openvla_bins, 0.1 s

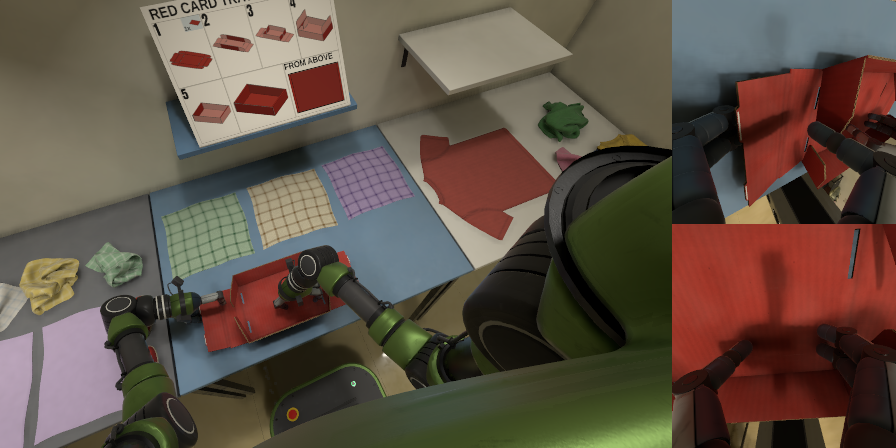R -106 225 936, 1 50 86, 93 -32 18, 70, tips 0 -44 144, 12 43 145, -12 43 145. L -340 240 917, 46 28 84, 81 -52 -27, 46, tips 0 32 130, 12 -31 131, -12 -31 131. Base. Camera 939, 0 -50 -86

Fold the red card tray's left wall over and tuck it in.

128 128 128 128 128 128 142 128 128 128 128 128 128 128 128 128 131 125 122 126 125 130 93 128 128 128 128 128 128 128 128 128 128 128 128
